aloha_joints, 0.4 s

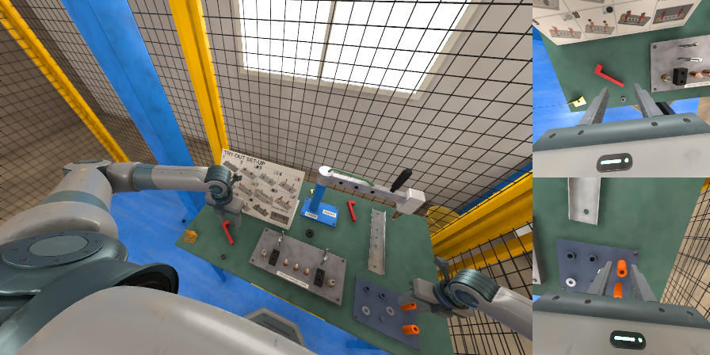R joints 48 67 -88 115 58 -64 55, 412 -397 906, 0 0 -100, -1 -100 0, 44. L joints 46 62 -72 132 60 -87 68, 403 304 1013, 0 0 -100, 0 -100 0, 60. Torso joints 938. Base. Camera 128 30 1667, 63 26 -73, 39 -92 0
[0.807, 1.077, -1.261, 2.299, 1.055, -1.521, 1.181, 0.47, 0.835, 1.177, -1.541, 2.000, 1.004, -1.115, 0.965, 0.34, 0.938, 0.000, 0.000, 0.000]

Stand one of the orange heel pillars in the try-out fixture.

[0.807, 1.077, -1.261, 2.299, 1.056, -1.521, 1.181, 0.47, 0.833, 1.176, -1.542, 1.997, 1.001, -1.113, 0.966, 0.03, 0.938, 0.000, 0.000, 0.000]
